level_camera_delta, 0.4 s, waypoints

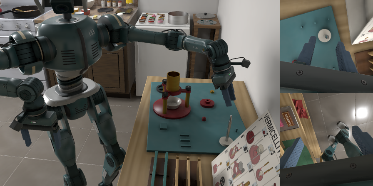R -333 594 689, -1 100 -1, -99 -1 13, 96. L 342 544 871, 32 92 -21, -54 0 -84, 40. Base. Camera 1608, -1 50 86, 100 1 0

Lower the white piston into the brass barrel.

R500500500 L512570485498499497500 B500500500
